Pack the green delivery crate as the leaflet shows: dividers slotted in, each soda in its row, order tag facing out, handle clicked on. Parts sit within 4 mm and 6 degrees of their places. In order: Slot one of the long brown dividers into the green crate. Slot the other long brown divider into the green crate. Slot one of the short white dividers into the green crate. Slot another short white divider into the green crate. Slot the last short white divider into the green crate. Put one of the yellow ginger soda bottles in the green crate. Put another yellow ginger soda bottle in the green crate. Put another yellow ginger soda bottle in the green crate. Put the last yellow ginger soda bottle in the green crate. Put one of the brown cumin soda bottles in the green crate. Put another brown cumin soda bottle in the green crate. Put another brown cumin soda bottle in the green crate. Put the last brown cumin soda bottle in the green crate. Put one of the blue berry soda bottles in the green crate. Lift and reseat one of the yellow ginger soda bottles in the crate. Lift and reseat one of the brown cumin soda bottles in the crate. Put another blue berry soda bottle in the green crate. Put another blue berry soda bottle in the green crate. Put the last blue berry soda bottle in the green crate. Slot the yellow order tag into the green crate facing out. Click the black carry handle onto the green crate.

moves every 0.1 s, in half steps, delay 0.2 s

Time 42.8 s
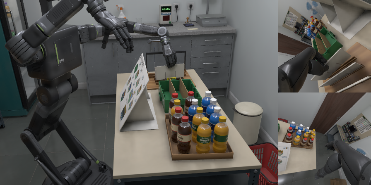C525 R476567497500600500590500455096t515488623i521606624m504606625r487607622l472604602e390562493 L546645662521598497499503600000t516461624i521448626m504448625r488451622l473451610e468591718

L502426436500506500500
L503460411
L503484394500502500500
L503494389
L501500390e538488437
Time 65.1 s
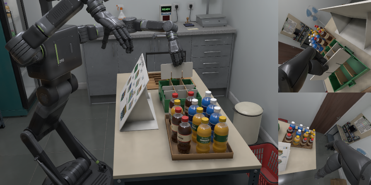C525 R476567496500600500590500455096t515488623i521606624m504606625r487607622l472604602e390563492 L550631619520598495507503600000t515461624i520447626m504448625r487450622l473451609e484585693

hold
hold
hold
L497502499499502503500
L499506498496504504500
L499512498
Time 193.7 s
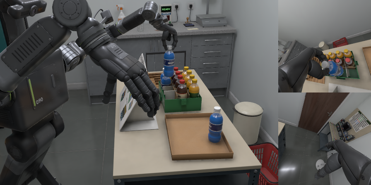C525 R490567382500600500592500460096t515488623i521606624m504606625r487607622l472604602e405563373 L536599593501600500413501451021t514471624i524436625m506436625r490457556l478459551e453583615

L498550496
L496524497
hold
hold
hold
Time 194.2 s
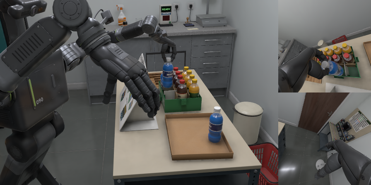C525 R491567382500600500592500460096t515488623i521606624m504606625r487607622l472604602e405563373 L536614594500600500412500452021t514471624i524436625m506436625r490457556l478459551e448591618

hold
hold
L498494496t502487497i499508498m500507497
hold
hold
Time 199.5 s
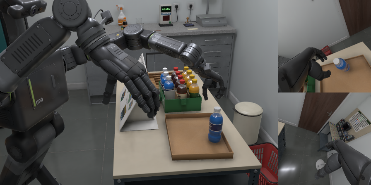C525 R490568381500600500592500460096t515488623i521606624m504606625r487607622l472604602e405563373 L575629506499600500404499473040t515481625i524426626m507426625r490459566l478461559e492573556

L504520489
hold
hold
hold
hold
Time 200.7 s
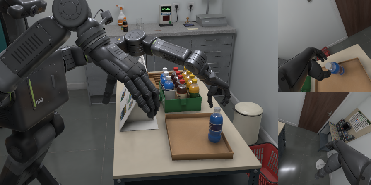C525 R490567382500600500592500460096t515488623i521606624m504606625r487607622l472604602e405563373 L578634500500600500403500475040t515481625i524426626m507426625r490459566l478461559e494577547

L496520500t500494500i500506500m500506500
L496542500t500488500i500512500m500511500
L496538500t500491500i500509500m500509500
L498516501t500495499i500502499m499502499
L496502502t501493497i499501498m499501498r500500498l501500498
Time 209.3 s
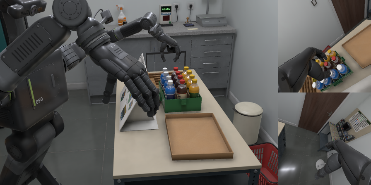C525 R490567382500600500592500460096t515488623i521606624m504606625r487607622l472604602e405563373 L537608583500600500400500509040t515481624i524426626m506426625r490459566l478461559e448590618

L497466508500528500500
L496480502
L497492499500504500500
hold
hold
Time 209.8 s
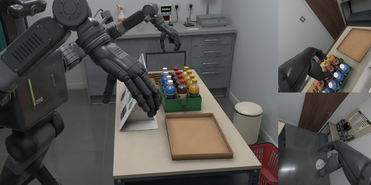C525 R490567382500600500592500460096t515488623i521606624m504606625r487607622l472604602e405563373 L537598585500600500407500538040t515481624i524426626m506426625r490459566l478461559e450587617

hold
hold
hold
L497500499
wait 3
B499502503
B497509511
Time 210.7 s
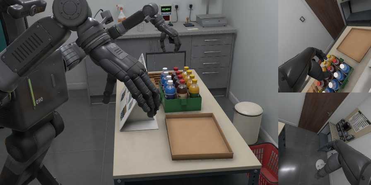C525 R490567382500600500592500460096t515488623i521606624m504606625r487607622l472604602e405563373 L537598585500600500407500538040t515481624i524426626m506426625r490459566l478461559e450587617

B494520522
L497500508 B491530534
B487538544
L498504514498500501500 B485544551
B483550557
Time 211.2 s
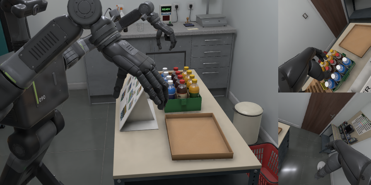C525 R498568394500600501594500466096t515488623i521606624m504606625r487607622l472604602e414563382 L531597600500600501405500532040t515481624i524426626m506426625r490459566l478461559e443587629

B481553561
B480554563
B481552562
L496496497 B483549558
B484545552
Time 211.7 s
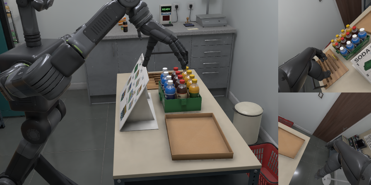C525 R517567452500600500599500488096t515488623i521606624m504606625r487607622l472604602e437563419 L504598660500600500401500510040t515481624i524426626m506426625r490459566l478461559e413587666

B487538544
B490530535
B493521524
B497510512
B501505506
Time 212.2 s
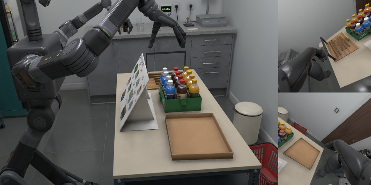C525 R523567501500600500600500506096t515488623i521606624m504606625r487607622l472604602e451563454 L472599703500600500400500492040t515481624i524426626m506426625r490459566l478461559e381587692

B504510512
B507520523
B510530535
B513539545
B515547553
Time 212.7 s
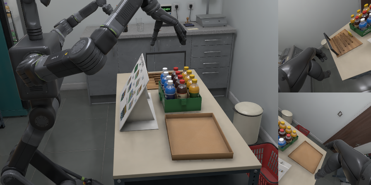C525 R526568513500600501599500512096t515488623i521606624m504606625r487607622l472604602e457563465 L464597712500600501401500486040t515481624i524426626m506426625r490459566l478461559e374587699

B516552559
B517554562
B517554563
B516553561
B515550557
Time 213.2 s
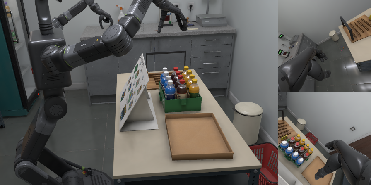C525 R536568573500600500595500532096t515488623i521606624m504606625r487607622l472604602e479563509 L435599755500600500406500466040t515481624i524426626m506426625r490459566l478461559e349587721

B514545551
B512537543
B509528533
B506518521
B503508509
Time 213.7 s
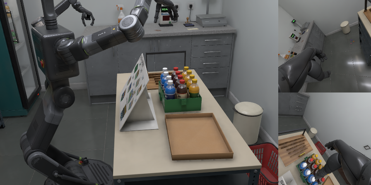C525 R533567632500600500586500551096t515488623i521606624m504606625r487607622l472604602e491563556 L397599789500600500415500448040t515481624i524426626m506426625r490459566l478461559e321587737

hold
hold
hold
hold
hold
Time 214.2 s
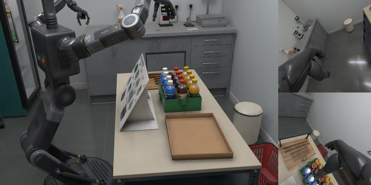C525 R533567641500600500584500554096t515488623i521606624m504606625r487607622l472604602e492563565 L390598792500600500417500444040t515481624i524426626m506426625r490459566l478461559e315587740

hold
hold
hold
hold
hold
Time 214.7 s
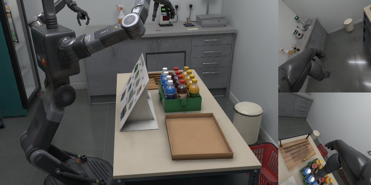C525 R532567642500600500584500554096t515488623i521606624m504606625r487607622l472604602e492563566 L389599794500600500417500444040t515481624i524426626m506426625r490459566l478461559e315587740

hold
Ri498500500m500487500r500495501
Ri496500500m500461491r500472499l501485506
Ri495500500m501444468r501440477l505454502
Rm502456454r502443452l507438477
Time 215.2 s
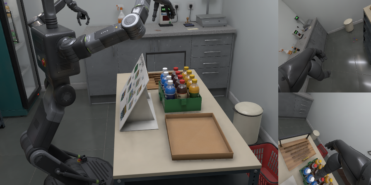C525 R532567642500600500584500554096t515488623i521606624m504603625r487605622l472604602e492563566 L389598793500600500417500444040t515481624i524426626m506426625r490459566l478461559e315587740

Ri498500500m502480462r505470449l506455454
Rm501495481r502493473l504484459
Rr500500493
Rr500500496l501500495
Rm500500499l501501498
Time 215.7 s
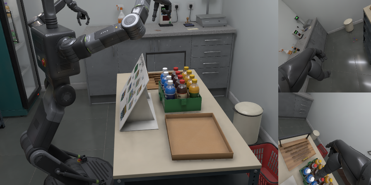C525 R532567642500600500584500554072t515488623i515605624m506544576r490540570l478538566e492563566 L389598793500600500417500444040t515481624i524426626m506426625r490459566l478461559e315587740

Rr500500498e491478491
Rr500500499e484466481
Re481462480
Re481464485
Re479464486
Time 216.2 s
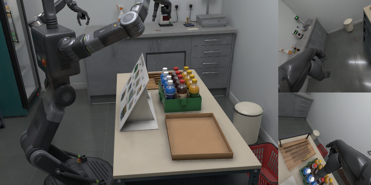C525 R532567642500600500584500554072t515488623i515606624m506543574r490540567l479539560e490559564 L390598793500600500417500444040t515481624i524426626m506426625r490459566l478461559e315587740

Re479462488
Re479464490
Re479464493
Re478466495
hold
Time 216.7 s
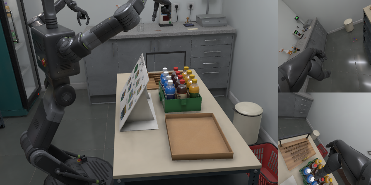C525 R532567642500600500584500554072t515488623i515606624m506543574r490540566l479539560e485550561 L389598793500600500417500444040t515481624i524426626m506426625r490459566l478461559e315587740

hold
hold
hold
R507520501500506500500t500505501i500495501 L522508471500510500500
R514544506500512500500t500511502i500490502 L541518444500520500500
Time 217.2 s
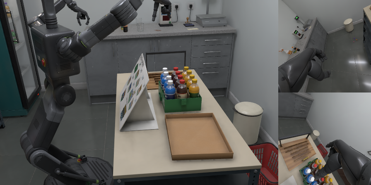C525 R532567642500600500584500554072t515488623i515606624m506543574r490540566l479539560e482546560 L389598793500600500417500444040t515481624i524426626m506426625r490459566l478461559e315587740

R521560507502516499500t500512501i500491501e509510504 L555524426500524500500
R524564508503516501500t500505500i500494500 L561526421500528500500
R523568511503518501500t500503500i500495500 L565528416500530500500
R524572513500520500500t499500500i500499500 L565530416500530500500
R524572513500520500500t500512501i500488501m500500499r500500499l500500499 L564530417499530498500
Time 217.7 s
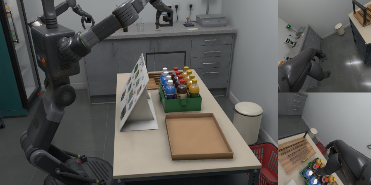C525 R537580644500600501590500544054t515499625i515594625m506543574r490540566l479539560e484548561 L402604778500600501408500462040t515481624i524426626m506426625r490459566l478461559e315588740

R523572511502518499500t500501500i500498500m500501500r500501500l500499500 L564528417499530498500
R523572511503518501500t500505500i500494500m500500499 L563528415499530498500
R523570511503520501500t500497499i500504499m500500501 L565528414500530500500
R522572509502522499500e511516530 L563528415500528500500e541478515
R520572508502522499500l500501500 L563528415499528498500e547476514
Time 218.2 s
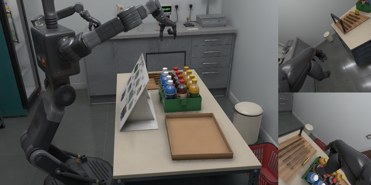C525 R543600648499600502596500527045t515505625i515586626m506544574r490541566l479539560e488554566 L419613756500600500401500489040t515481624i524426626m506426625r490459566l478461559e321585742

R517572507502518499500 L561526416499530498500e556476514
R516574505502516499500r500499500 L561530416500530500500e563480515
R513574503500510500500 L563528415499530498500e572482514
R508574503500506500500 L564528417499530498500e577482511
R504576500 L561528416499528498500e580484507
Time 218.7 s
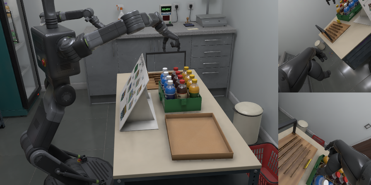C525 R548620651500600503599500510049t515503624i515590625m506544575r490540566l479539560e491560574 L437621735499600501401499516040t515481624i524426626m506426625r490459566l478461559e334579747

R502574499502502499500 L561528416499528498500e587490504
R499572498502504499500 L561528416500530500500e594494500
R497566499 L560526419500530500500e596498495
R496560497500502500500 L555524426499530498500e585500491
R498554496500502500500e508536507 L548524436499532498500
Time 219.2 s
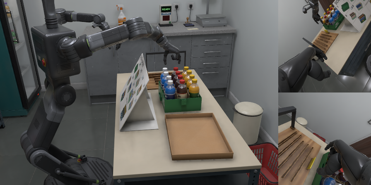C525 R549640652500600503600500507049t515503624i515590625m506544575r490540566l479539560e494568578 L454629713499600500409499542040t515481624i524426626m506426625r490459566l478461559e357575749

R499542498e508538503 L535518449499534498500
R499534498500502500500e506532504 L530516456499532498500
R497516499e504518503 L539520449499520498500
R497504499e502508504 L552534434500508500500
L557544427
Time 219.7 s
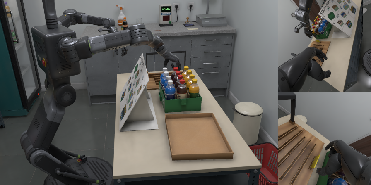C525 R549653651500600503600500505049t515503624i515590625m506544575r490540566l479539560e496576579 L466635698500600500425500566040t515481624i524426626m506426625r490459566l478461559e376578746

L558548424
L554550433
L547550441e565522461
L536540455e552518465
L527528469e538512472
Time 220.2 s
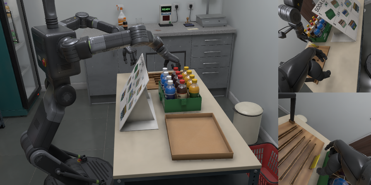C525 R549653651500600503600500505049t515503624i515590625m506544575r490540566l479539560e496577579 L481648680499600500426499568040t515481624i524426626m506426625r490459566l478461559e398582737

L513516485
L502502495
hold
hold
hold
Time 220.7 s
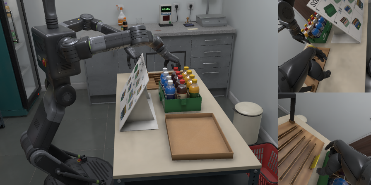C525 R549653651500600503600500505049t515503624i515590625m506544575r490540566l479539560e496577579 L487653674500600500426500567040t515481624i524426626m506426625r490459566l478461559e406585731

hold
R496498500 L496498502
R494496501 L495498503
hold
hold
L498498501
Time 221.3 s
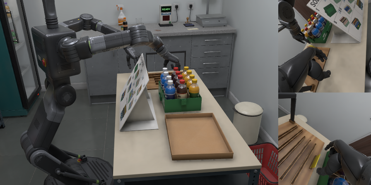C525 R549653651500600503600500505049t515503624i515590625m506544575r490540566l479539560e496577579 L486653675500600500426500567040t515481624i524426626m506426625r490459566l478461559e406585732

hold
R498512501499500503500
R495538503499500507500
R493552504498500510500
R496542502
R498526501
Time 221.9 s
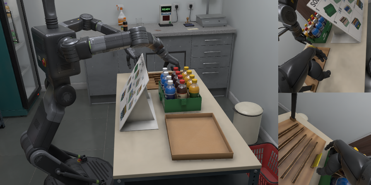C525 R548659652496600503600504505049t515503624i515590625m506544575r490540566l479539560e496579580 L486653675500600500426500567040t515481624i524426626m506426625r490459566l478461559e406585732

R497516499
R496508500
hold
R497498499
hold
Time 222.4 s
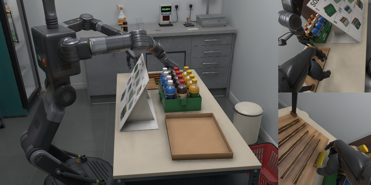C525 R548665652495600502600505505049t515503624i515590625m506544575r490540566l479539560e496584582 L486653675500600500426500567040t515481624i524426626m506426625r490459566l478461559e406585732

hold
R497498499t500506500i500493500
Rt500511500
Rt500505500i500494500
Rt500504500i500495500
Rt500501500i500497500
Rt500506500i500494500m500500498r500501499l500500499
Rt501511500i501490500m500500497r500500497l500500497
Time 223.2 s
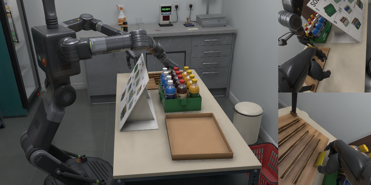C525 R548665652495600502600505505038t515510624i515583625m506544575r490540566l479539560e496584582 L486653675500600500426500567040t515481624i524426626m506426625r490459566l478461559e406585732

Rt501512499i501489499m500500497l501500497
Rt501513499i501488499m500500497r500500497
Rm500500497r500500497l501501498
Rt500512499m500500497r500500497l500500498
R497492499m500500497r500500497l500500498
R497484499m500500497r500500497l500500498
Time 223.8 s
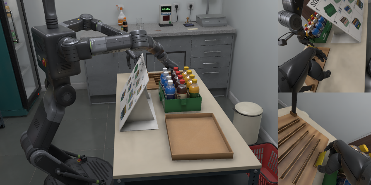C525 R548665652495600502600505505036t515511625i515582625m506544570r490540562l479540556e496584582 L486653675500600500426500567040t515481624i524426626m506426625r490459566l478461559e406585732

R498472501
R496462500500502500500m500500497r500501498l500501498
R485444501
R476432501500506500500
R476446501500518500500t501512499m500501498r499501499l500501499
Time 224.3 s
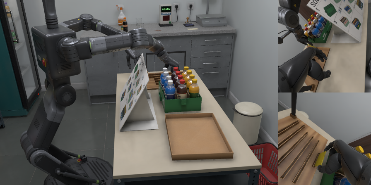C525 R548660652495600502600505504036t515511625i515582625m506544566r491540558l479540553e496581581 L486653675500600500426500567040t515481624i524426626m506426625r490459566l478461559e406585732

R479472502500532500500
R479486502500538500500
R477486503500540500500r500501499l500500499
R471484501498540501500
R467480501498538501500e492484533
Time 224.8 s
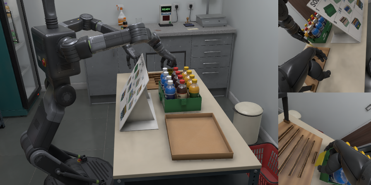C525 R543650652495600504599505484037t515512625i515582625m506545563r490541557l478542552e495575582 L486653675500600500426500567040t515481624i524426626m506426625r490459566l478461559e406585732

R466480499500538500500
R467482496500540500500
R470484495500540500500
R474486493500538500500
R475488490498538501500
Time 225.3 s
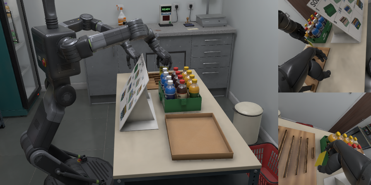C525 R535646652497600505586505450037t515512625i515582625m506545563r490542556l478542551e493572589 L486653675500600500426500567040t515481624i524426626m506426625r490459566l478461559e406585732

R475488490498538501500
R476488487500540500500
R479490486500540500500
R480492483500538500500
R481494480500538500500
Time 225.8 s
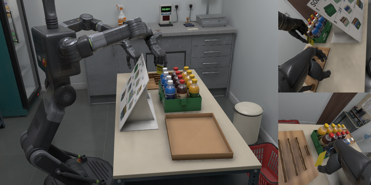C525 R529643649499600506563505422037t515512625i515582625m506545563r490542556l478542551e492571593 L486653675500600500426500567040t515481624i524426626m506426625r490459566l478461559e406585732

R484494477498538501500
R485494474498540501500
R487494473500540500500
R488494468500538500500
R490494440500530500500
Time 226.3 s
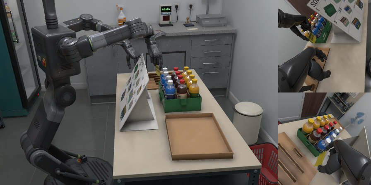C525 R525641644501600505531505405037t515512625i515582625m506545563r490542556l478542551e492572594 L486653675500600500426500567040t515481624i524426626m506426625r490459566l478461559e406585732

R493496410501520502500
R497496390501514502500e507488403
R499498386503510501500e501490399
R502498392504506500500e494492398
R503500403504502500500
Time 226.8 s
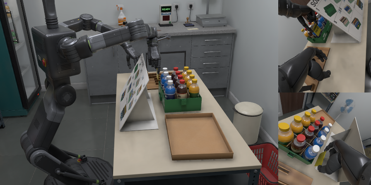C525 R524641626502600506507506400037t515512625i515582625m506545563r490542556l478542551e494571578 L486653675500600500426500567040t515481624i524426626m506426625r490459566l478461559e406585732

R501498421504500500500
R498498443504500500500
R498498470
hold
R496498502498500501500
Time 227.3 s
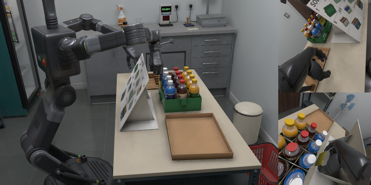C525 R525641602503599511504511401037t515512625i515582625m506545563r490542556l478542551e492570554 L486653674500600500426500567040t515481624i524426626m506426625r490459566l478461559e406585732

hold
R498500501
R497514499502500499500
R497532499504500498500
R499542498504500498500
